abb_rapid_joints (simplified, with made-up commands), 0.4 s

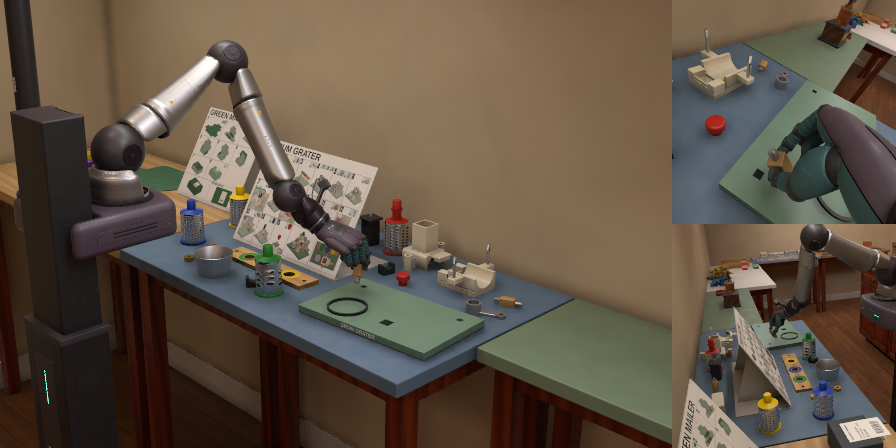R joints -3 63 -39 111 -4 -26 80, 503 -297 963, 38 -1 -93, 25 -96 11, 7, tips 16 32 124, 17 61 126, 6 45 63, -10 43 56, -22 42 51. Torso joints 849. Base. Camera -938 -1719 1759, 66 68 -32, 72 -69 0
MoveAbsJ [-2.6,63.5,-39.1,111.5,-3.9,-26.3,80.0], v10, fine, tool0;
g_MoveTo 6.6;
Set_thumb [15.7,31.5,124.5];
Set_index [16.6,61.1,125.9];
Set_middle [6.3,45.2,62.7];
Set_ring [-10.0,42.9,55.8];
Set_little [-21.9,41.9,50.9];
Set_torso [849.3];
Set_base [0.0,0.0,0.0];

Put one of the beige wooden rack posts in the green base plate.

MoveAbsJ [4.2,65.1,-32.6,114.5,1.6,-45.7,88.5], v80, fine, tool0;
g_MoveTo 0.0;
Set_thumb [18.1,47.5,119.5];
Set_index [18.4,45.6,120.8];
Set_middle [6.3,45.3,62.7];
Set_ring [-10.1,43.2,55.6];
Set_little [-21.6,41.9,51.0];
